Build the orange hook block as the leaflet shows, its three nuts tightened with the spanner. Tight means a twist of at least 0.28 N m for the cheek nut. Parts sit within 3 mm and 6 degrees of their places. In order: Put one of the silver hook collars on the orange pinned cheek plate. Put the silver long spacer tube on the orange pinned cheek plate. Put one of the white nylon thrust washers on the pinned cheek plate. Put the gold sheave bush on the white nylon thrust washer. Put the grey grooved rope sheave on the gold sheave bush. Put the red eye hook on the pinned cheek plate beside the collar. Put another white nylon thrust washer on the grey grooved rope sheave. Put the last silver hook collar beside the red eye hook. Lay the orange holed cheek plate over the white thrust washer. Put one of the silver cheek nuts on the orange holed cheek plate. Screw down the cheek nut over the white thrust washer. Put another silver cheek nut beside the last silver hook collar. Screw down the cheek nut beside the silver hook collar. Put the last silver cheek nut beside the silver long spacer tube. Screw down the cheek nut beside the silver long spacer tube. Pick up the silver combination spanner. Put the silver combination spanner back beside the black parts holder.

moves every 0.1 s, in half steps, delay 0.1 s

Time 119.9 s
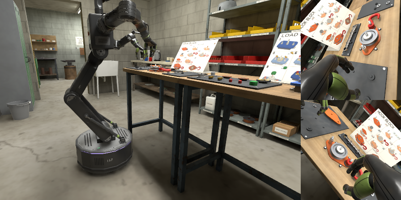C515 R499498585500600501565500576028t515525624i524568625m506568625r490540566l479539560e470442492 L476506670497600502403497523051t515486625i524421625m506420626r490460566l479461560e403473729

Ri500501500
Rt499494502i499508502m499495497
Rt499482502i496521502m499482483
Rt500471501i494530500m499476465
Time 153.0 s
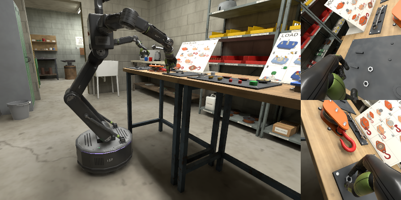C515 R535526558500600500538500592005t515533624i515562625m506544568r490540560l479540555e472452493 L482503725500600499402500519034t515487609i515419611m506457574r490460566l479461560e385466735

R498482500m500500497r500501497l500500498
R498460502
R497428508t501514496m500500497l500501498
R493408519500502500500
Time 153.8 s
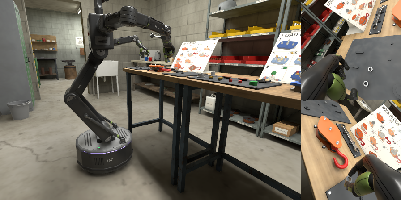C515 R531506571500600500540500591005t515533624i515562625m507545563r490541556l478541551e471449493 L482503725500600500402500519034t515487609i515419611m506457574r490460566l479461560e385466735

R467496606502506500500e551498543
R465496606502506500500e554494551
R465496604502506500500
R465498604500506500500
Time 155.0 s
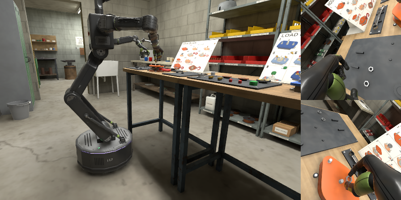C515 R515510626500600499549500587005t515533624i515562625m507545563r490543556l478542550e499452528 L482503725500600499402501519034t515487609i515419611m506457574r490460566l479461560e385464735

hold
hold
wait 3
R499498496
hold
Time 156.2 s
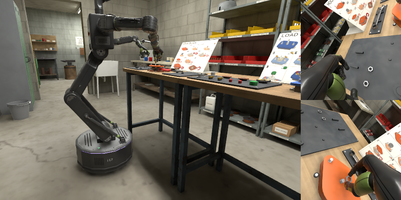C515 R514511626500600500549500587005t515533624i515562625m507545563r490543556l478542550e499453528 L482503725500600499402500519034t515487609i515419611m506457574r490460566l479461560e385465735

R490506498
R490506498
R492504497
R498506498
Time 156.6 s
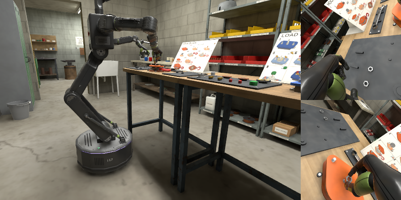C515 R512513626500600500549500587005t515533624i515562625m507545563r490543556l478542550e499454528 L482503725500600499402500519034t515487609i515419611m506457574r490460566l479461560e385465735

R502508500
R502508500
R500508498
R498508498
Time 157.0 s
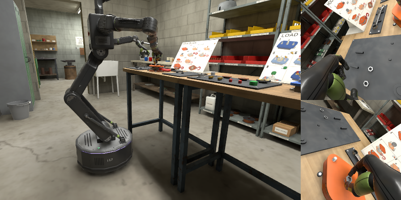C515 R513515626500600499549500587005t515533624i515562625m507545563r490543556l478542550e499455529 L482503725500600499402500519034t515487609i515419611m506457574r490460566l479461560e385465735

hold
R500498498
hold
hold
hold
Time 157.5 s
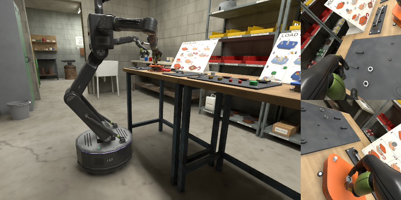C515 R513515626500600500549500587005t515533624i515562625m507545563r490543556l478542550e499455529 L482503725500600499402500519034t515487609i515419611m506457574r490460566l479461560e385465735

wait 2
Rt501507498i501493498
Rt500501500i500499500
Rt500498500i500502500
Rt500496500i500504500
Rt500492500i500508500m500500502r500499502l500499501
Rt500492500m500497504r501497503l501498505
Rt501496500i500503500m500498508r500498506l500499504
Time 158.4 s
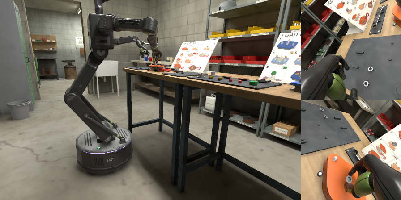C515 R513515626500600500549500587012t515528625i515566625m507545563r490543556l478542551e499455529 L482503725500600499402500519034t515487609i515419611m506457574r490460566l479461560e385465735

Rm500499507r500499504l501498504
R497498494m500501506r500500503l501499504
R495502491m500500502r500501504l501499504
R498504484m500500502l500500503
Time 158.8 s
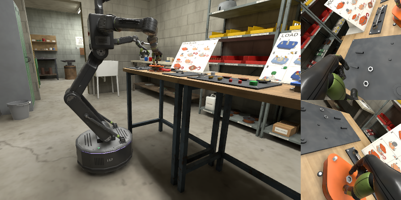C515 R513515626500600500549500587017t515524625i515569625m507543571r490541561l479539556e499455528 L482503725500600499402500519034t515487609i515419611m506457574r490460566l479461560e384465735

R505502479m499500502r500500502l500500502
R507500477r500500502
R502500473m500501501r500499501
R492498473i500497500r500499501
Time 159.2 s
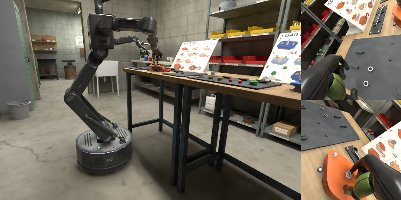C515 R514516622501600500549500587018t515524625i515572626m506543574r490541565l478539559e497455525 L482503725500600499402500519034t515487609i515419611m506457574r490460566l479461560e384465735

R485498478i500496500
R476498485
R471498494i501493499
R469498507i502492499
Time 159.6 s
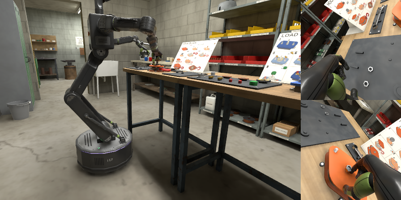C515 R512516618501600500550500587019t515524625i514574626m507544574r490540566l479539559e495455521 L482503725500600499402500519034t515487609i515419611m506457574r490460566l479461560e384465735

R468498519i501494499
R479500525
R492500527i500503501
R505500523i500505501
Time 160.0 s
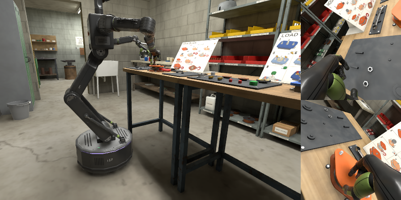C515 R507516620501600500549500587014t515524625i516563624m507544574r490540566l479539559e496456523 L482503725500600500402500519034t515487609i515419611m506457574r490460566l479461560e384465735

R515498518i500506501
R524498509i499507501
R526498500i498507501
R527498492i498506501
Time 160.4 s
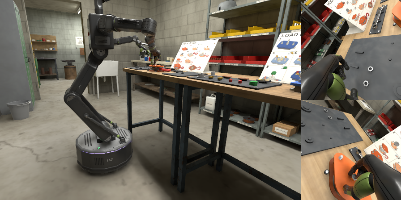C515 R509516625500600500548500587016t515524625i516566625m507544574r490540566l479539559e498457527 L482503725500600499402500519034t515487609i515419611m506457574r490460566l479461560e385465735

R522498483
R513498476
R500498474i500498500e493488479
R490498475i500497499e491494479
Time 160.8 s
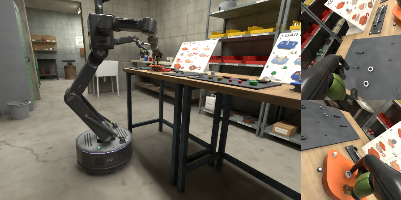C515 R514516622500600500549500587019t515524625i515572626m507544574r490540566l479539559e497456525 L482503725500600499402500519034t515487609i515419611m506457574r490460566l479461560e385465735

R485498480i501495499e491500479
R478498487e494500489
R471500496i501495499
R469498507
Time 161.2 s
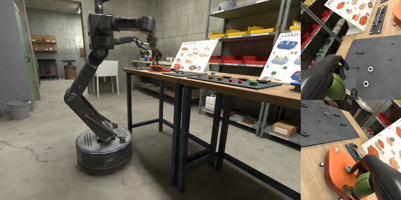C515 R512516618501600500549500587019t515524625i514572626m507544574r490540566l479539559e495455521 L482503725500600499402500519034t515487609i515419611m506457574r490460566l479461560e384465735

R468500517i502496500
R479500525i501502501
R492500527i500504501
R506500525i499505501
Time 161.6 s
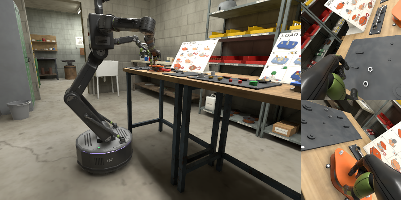C515 R507516620500600500549500587015t515524625i516564625m507544574r490540566l479539559e496456523 L482503725500600500402500519034t515487609i515419611m506457574r490460566l479461560e384465735

R515500518
R522498509i499505501
R526498500i499505501
R523498491i499503500
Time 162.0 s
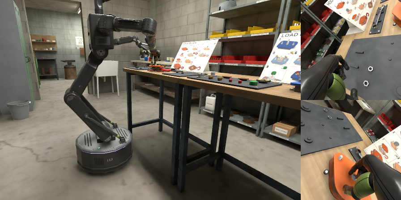C515 R509516625500600500549500587017t515524625i516569626m507544574r490540566l479539559e498456527 L482503725500600499402500519034t515487609i515419611m506457574r490460566l479461560e385465735

R519498481
R511498476i499499499
R502498475i500498500
R495498481i500497500
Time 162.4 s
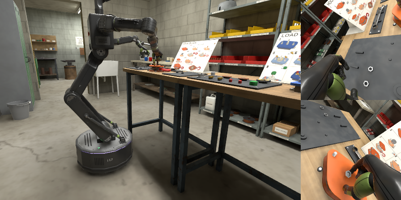C515 R514516622500600500549500587019t515524625i515573626m507544574r490540566l479539559e497456525 L482503725500600499402500519034t515487609i515419611m506457574r490460566l479461560e384465735

Ri501497500
Ri501496500
R498500498i501496499
Ri500496499
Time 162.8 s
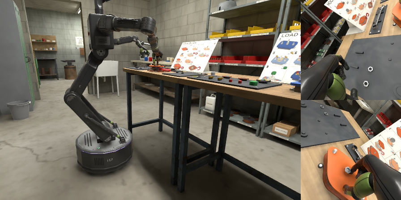C515 R514516620500600500549500587018t515524625i515571626m507544574r490540566l479539559e496456523 L482503725500600499402500519034t515487609i515419611m506457574r490460566l479461560e385465735

R491498493i500496499
R484498488i500496499
R476498489
R471498494i501495499
